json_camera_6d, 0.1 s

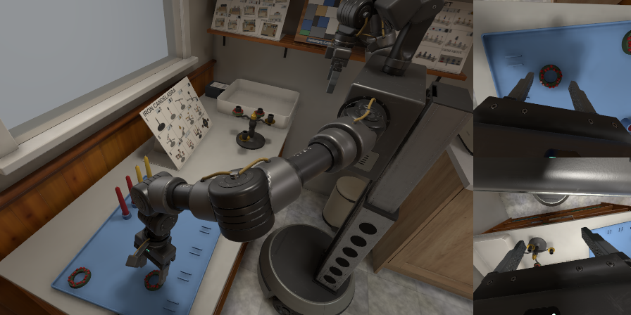R 319 -255 815, -8 76 64, -30 60 -74, 110. L -239 323 682, -23 87 45, -82 -42 39, 70. Base. Camera 766, 8 -76 -64
{"right": {"position": [0.319, -0.255, 0.815], "rotation": [0.950, 0.254, -0.184, -0.303, 0.595, -0.744], "gripper": 0.110}, "left": {"position": [-0.239, 0.323, 0.682], "rotation": [-0.527, 0.278, -0.803, -0.819, -0.417, 0.394], "gripper": 0.070}, "base": [0.000, 0.000, 0.000]}

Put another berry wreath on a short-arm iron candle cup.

{"right": {"position": [0.319, -0.255, 0.815], "rotation": [0.950, 0.254, -0.184, -0.303, 0.595, -0.744], "gripper": 0.110}, "left": {"position": [-0.240, 0.327, 0.684], "rotation": [-0.527, 0.278, -0.803, -0.819, -0.417, 0.394], "gripper": 0.070}, "base": [0.000, 0.000, 0.000]}
